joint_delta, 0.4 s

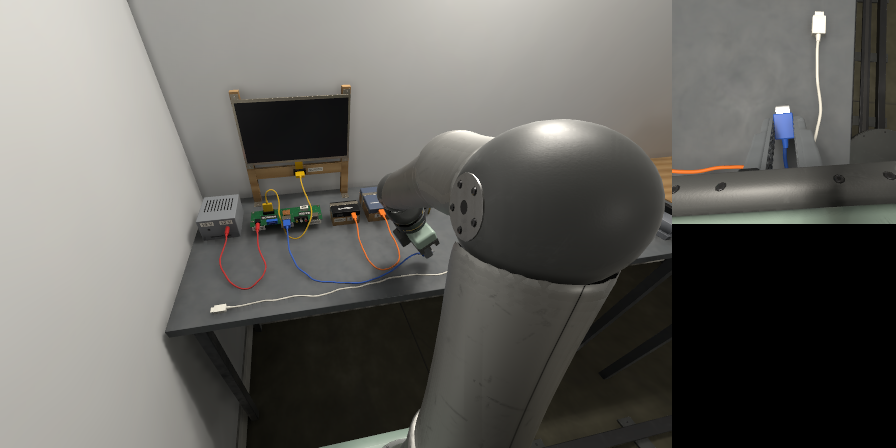R joints 7 8 -2 120 -38 49 97, 450 -166 55, 8 -49 -87, -99 -16 0, 19. Torso joints 319. Base. Head -10 40. Camera 16 135 540, 75 -13 -64, -17 -99 0

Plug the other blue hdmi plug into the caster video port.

R475473553495524417268481 B500500500
